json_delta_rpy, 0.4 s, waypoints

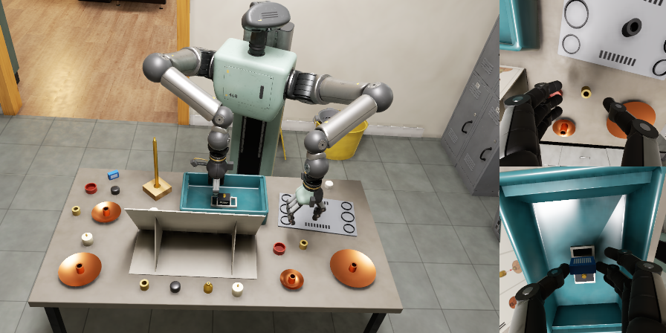R 476 11 85, 0 0 -100, -94 -34 0, 37, tips 0 -28 145, 23 41 146, 0 27 147, -23 41 147. L 522 356 123, 0 0 -100, -37 93 0, 63, tips 0 41 145, 23 -40 147, 0 -39 147, -23 -40 147. Base. Camera 1630 401 1245, -74 -17 -65, -30 95 9

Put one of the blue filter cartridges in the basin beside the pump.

{"right": {"position": {"x": 0.6, "y": -0.7, "z": -4.5}, "rotation": {"roll": 0.0, "pitch": 0.7, "yaw": 0.5}, "grip": 0.18, "thumb": {"thumb_x": 0.0, "thumb_y": 2.2, "thumb_z": 0.3}, "index": {"index_x": 0.0, "index_y": 0.1, "index_z": -0.1}, "middle": {"middle_x": 0.0, "middle_y": -3.3, "middle_z": -0.6}, "ring": {"ring_x": 0.0, "ring_y": 0.1, "ring_z": -0.1}}, "left": {"position": {"x": 0.0, "y": 0.0, "z": -0.1}, "rotation": {"roll": 0.1, "pitch": 0.0, "yaw": 0.0}, "thumb": {"thumb_x": 0.0, "thumb_y": 0.6, "thumb_z": 0.2}, "index": {"index_x": 0.0, "index_y": 0.1, "index_z": 0.0}, "middle": {"middle_x": 0.0, "middle_y": -0.4, "middle_z": 0.0}, "ring": {"ring_x": 0.0, "ring_y": 0.1, "ring_z": 0.1}}, "base": {"forward": 0.0, "left": 0.1, "turn_left": 0.0}}
